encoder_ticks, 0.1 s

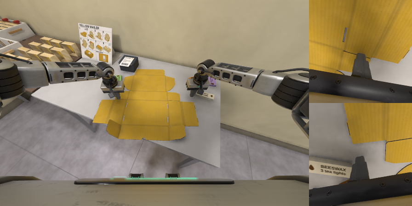R joints 69 35 -92 67 -103 68 -147, 539 -237 36, 7 1 -100, -4 100 0, 0. L joints 79 34 -110 74 -95 60 -135, 520 222 36, 7 0 -100, -4 100 0, 0. Torso joints 458. Base. Head 0 54. Camera 112 0 541, 58 0 -81, 0 -100 0
2838,2441,1004,2808,877,2818,375,0,2951,2439,794,2886,970,2726,515,0,458,0,0,2048,2047,2666

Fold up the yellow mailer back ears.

2833,2417,999,2812,865,2815,407,0,2937,2441,803,2834,988,2719,457,0,458,0,0,2048,2046,2666
